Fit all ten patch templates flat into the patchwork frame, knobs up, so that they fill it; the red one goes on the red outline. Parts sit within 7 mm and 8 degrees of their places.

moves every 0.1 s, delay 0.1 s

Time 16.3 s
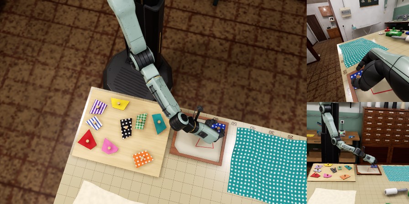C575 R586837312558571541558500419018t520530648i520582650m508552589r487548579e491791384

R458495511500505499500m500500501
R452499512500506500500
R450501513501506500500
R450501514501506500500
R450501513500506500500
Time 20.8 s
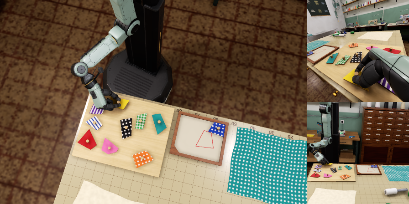C575 R459842344569572499499500400002t520539648i522567650m508552586r487548576e472805439

R521478490
R530482486
R539490483
R545497481500501499500
R547500481
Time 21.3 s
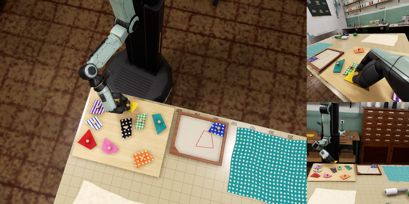C575 R474833336569572500499501400001t520539648i522566650m508552584r487549574e471805442

R546500483
R547500484499501500500
R548500485
R549501486499502499500
R550501487
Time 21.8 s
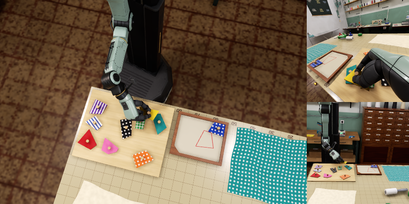C575 R501833326569572499498501400001t519539648i522567650m508552584r487549574e466805442

R550500488
R550500489
R551500491500501500500
R552500492
R551500494
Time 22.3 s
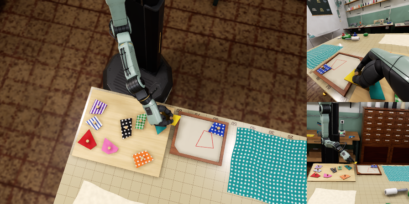C575 R529833320569572498497501400001t519539648i522567650m508552584r487549574e464806434

R551500495
R551500497499501500500
R551501498
R546506500500501499500
R539511500
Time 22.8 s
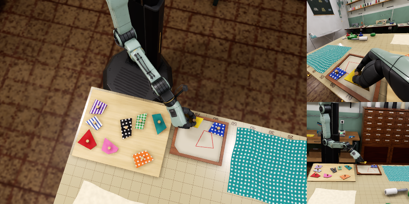C575 R558833318569572497496500400001t519539648i522567650m508552584r487549574e469806423

R527514501
R517515501
R508513500
R502509500
hold
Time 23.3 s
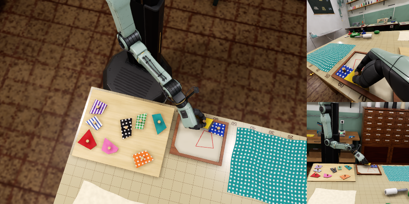C575 R569840318570572497495500400001t519539648i522567650m508552584r487549574e474805418

hold
hold
R501505495
R503509491
R503508493500501500500
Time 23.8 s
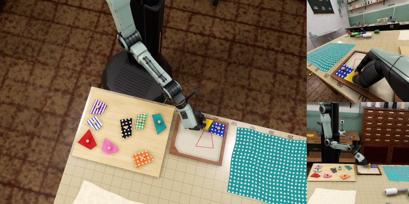C575 R569842317570572497495500400001t519539648i522567650m508552584r487549574e475805417

R501505497
R499505500
R500505501
R503505502
R505503502
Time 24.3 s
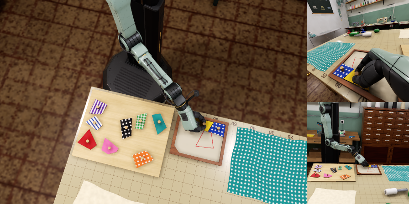C575 R570846316570572496495500400001t519539648i522567650m508552584r487549574e476804416

R504502501
hold
R499501500
R499501500
hold
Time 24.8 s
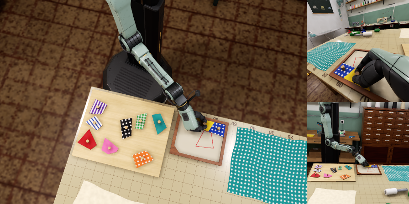C575 R571847316570572496495500400001t520540648i522566650m508552584r487549574e476804416

hold
R500500500t500501500i500499500
R500499500t499500500i500499500
Rt500499500i500501500
Rt500499500
Rt501499500i500502500
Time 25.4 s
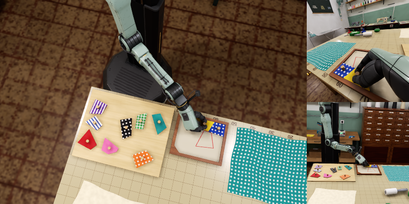C575 R571846316569572497495500400001t520539648i522567651m508552584r487549574e476804416

R500499500t501498500
R499497500t500495500i499505500
R499494500t499491500i498511499m500500503r500499503
R500489500t499491500i498513499r500499504
R500484500
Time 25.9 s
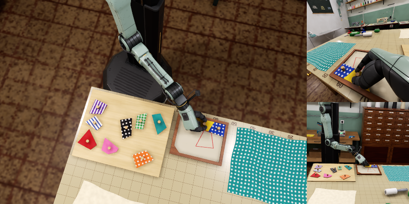C575 R571845316570572496495500400010t520534648i521572650m508552585r487549575e476804416

R495482500t500498500m500500503r500500502
R488483500500499501500t500501500
R479485501500497501500t500502500r500500501
R470489501500497501500r500500501
R460495501500496502500
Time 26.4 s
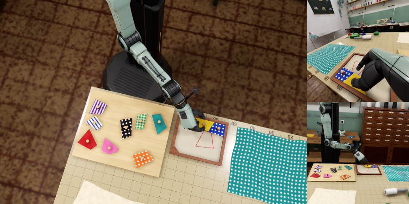C575 R566836316569572498496500400019t519529648i520582650m508552589r487548579e474805417

R455498501500495502500
R453500501500495502500
R452500501500495503500
R452500500500495503500
R453500501500496502500
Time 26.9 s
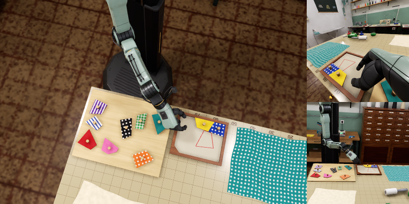C575 R541835317566575503505500400018t520530648i520582650m508552589r487548580e467806425

R453500501500496502500
R452500501500495503500
R452500500500495503500
R452501500500495503500
R452501500500495503500
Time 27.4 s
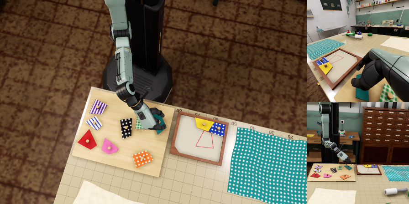C575 R514834319562578508513499401018t520530648i520582650m508552589r487548580e465806428

R453500501500495503500
R458500501501496503500
R466502500501496502500
R475507499500497502500
R484512500
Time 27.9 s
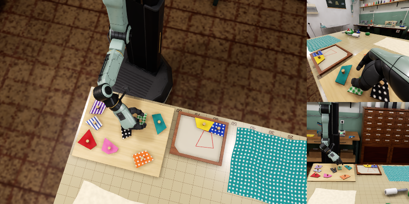C575 R490835320558580513522499402018t519530648i520582650m508552589r487548580e463806424

R492509500
hold
hold
hold
R505509501501499500500t500502500i500498500
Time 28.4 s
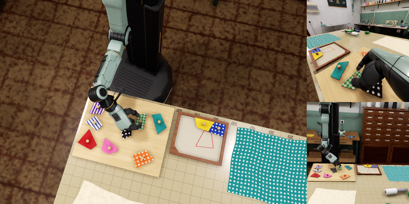C575 R485838320557581513523500403018t519530648i520582650m508552589r487548580e463806423

R508518501t500504500i500497500
R506517501
R501511501t500504500i501496500
R500506501t500503500
Rt500503500i500497500
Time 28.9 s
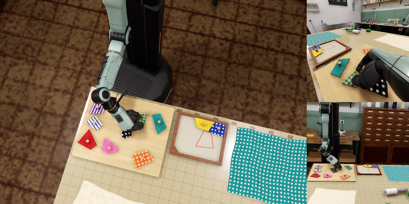C575 R488845320557581515524501403012t520535648i521579650m508552589r487548580e463806424

Rt500503500i500497500
Rt500503500i500497500
Rt499503500i500496500
Rt499503500
Rt500503500i501496500
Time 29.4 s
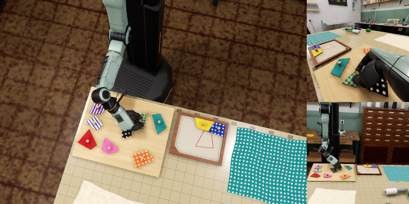C575 R488845320557581514524501403005t519539648i521574650m508552589r487548580e463806424

Rt500503500i500496500
Rt500504500i500496500
R500498500t500499500i499500500
R500493500t500502499i500498499m500500498r500500498
R500488500499500500500m500500497r500500497
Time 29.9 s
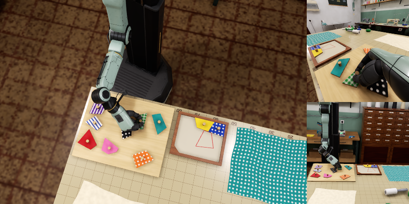C575 R488844320557581514524500403002t519541649i521571650m508552589r487548580e463806424

R503482500499502500500t501504499i501497499m500500496r500500497
R507478501500505500500m500500497r500501497
R511479502501509500500
R516484503500512500500m500500498
R521492503500515500500r500500499
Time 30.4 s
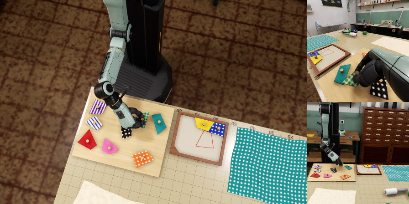C575 R492834320558581508513500401000t520542648i522570650m508552585r487549575e464806427

R523498503500517500500
R524500504500518500500
R523500504499518500500
R522500503499517499500
R522500503500516499500
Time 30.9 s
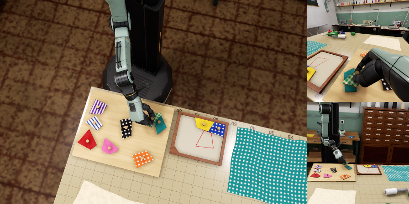C575 R504833321557582489480500402000t520542648i522570650m508552584r487549574e464805441

R522500503500515500500
R522500503499515500500
R522500503499516499500
R522500503500516499500
R523500502500516500500
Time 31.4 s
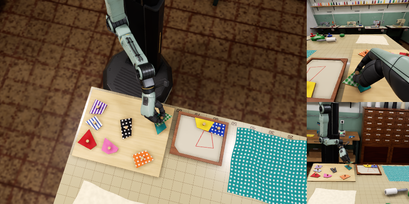C575 R516833322551581471452500412000t520542648i522570650m508552584r487549574e459805442

R524500502500517500500
R525500502501518500500
R525500502501518500500
R525500502500517500500
R525500502500517500500
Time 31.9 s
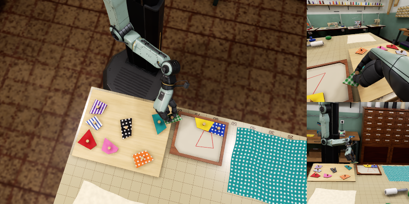C575 R529833323539581456425499434000t520542648i522570650m508552584r487549574e465806430

R525500502501518500500
R526501502501518500500
R526501502501517500500
R526500502501517500500
R524503502501517499500
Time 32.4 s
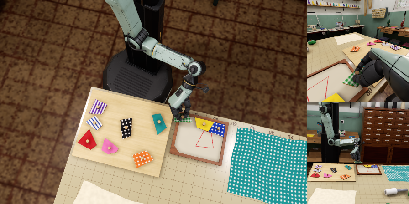C575 R543833323522580444407499463000t520542648i522570650m508552584r487549574e484803417

R521508501501514500500
R516513500501511500500
R510514500501507500500
R505513501501504500500
R502509501
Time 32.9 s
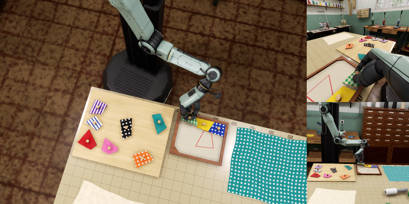C575 R552839324509580441401499484000t520542648i522570650m508552584r487549574e502797409

R500505501
R499502500
hold
R500500500
hold
R499502497
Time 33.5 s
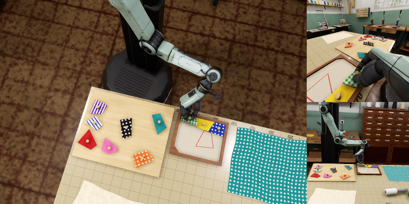C575 R552841324509581442401500485000t520542648i522570650m508552584r487549574e503796409

R498506493
R498507492
R499506496500500499500
R500505499
R500506500
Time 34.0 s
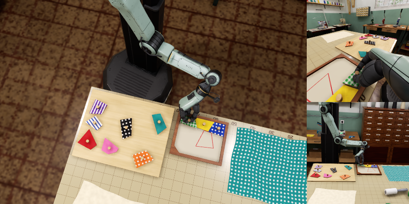C575 R551844321509581442401500485000t520542648i522570650m508552584r487549574e503796407

R501505502
R502503506
R502502507
hold
R500501501
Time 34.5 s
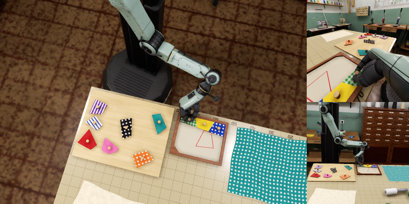C575 R552846323509581441401500485000t520542648i522571650m508552584r487549574e503796408

hold
hold
Rt500502500
R500500500t500501500i500499500
Rt500499500i500501500
R500499500
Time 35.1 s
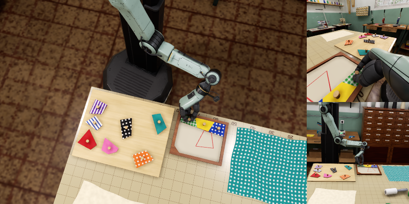C575 R552846323509581442401500485000t520542648i522571650m508552584r487549574e503796408

Rt500498500i500501500
R500499500t500498500i500501500
R500497500t500497500i500503500
R500494500t500493500i499507500m500500502r500500502
R500489500t499491500i498508500m500500503r500499503
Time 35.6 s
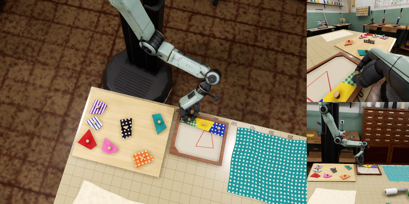C575 R552846323509581442401500485004t520540648i522573650m508552584r487549574e503796408

R499484500m500499504r500499504
R496482497500501500500i499503500m500500503
R491483492499503500500m500500503r500500502
R483486486499506500500
R476491480498509500500r500500501
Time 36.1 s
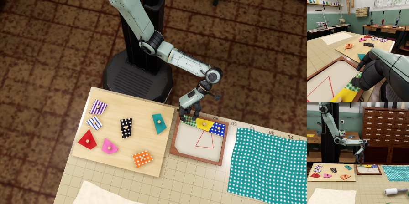C575 R550837322508580441401500487016t519531648i520581650m508552588r487548579e502796408

R470496475497511500500
R465499471497512500500
R464500470497512501500
R463500470496513501500
R463500470496513501500
